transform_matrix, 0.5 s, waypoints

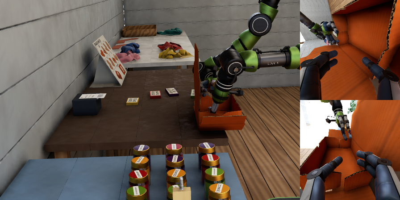R 480 -59 868, 24 96 -15, 96 -20 21, 33, tips 0 -27 146, 12 24 146, -12 24 146. L 494 126 893, 18 -85 -50, 17 53 -83, 59, tips 0 38 146, 12 -38 147, -12 -38 147. Base. Camera 656 1638 1326, 5 -96 -27, -100 -4 -5
right matrix: -0.175 0.955 0.239 0.480 0.194 -0.204 0.960 -0.059 0.965 0.214 -0.149 0.868; gripper: 0.033; thumb: 0.000 -0.027 0.146; index: 0.012 0.024 0.146; middle: -0.012 0.024 0.146
left matrix: -0.967 0.174 0.184 0.494 -0.067 0.526 -0.848 0.126 -0.244 -0.833 -0.497 0.893; gripper: 0.059; thumb: 0.000 0.038 0.146; index: 0.012 -0.038 0.147; middle: -0.012 -0.038 0.147
base: 0.000 0.000 0.000

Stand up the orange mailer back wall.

right matrix: -0.144 0.960 0.242 0.484 0.195 -0.212 0.958 -0.058 0.970 0.186 -0.157 0.861; gripper: 0.035; thumb: 0.000 -0.028 0.145; index: 0.012 0.024 0.147; middle: -0.012 0.024 0.147
left matrix: -0.968 0.174 0.180 0.494 -0.067 0.511 -0.857 0.124 -0.241 -0.841 -0.483 0.891; gripper: 0.068; thumb: 0.000 0.047 0.146
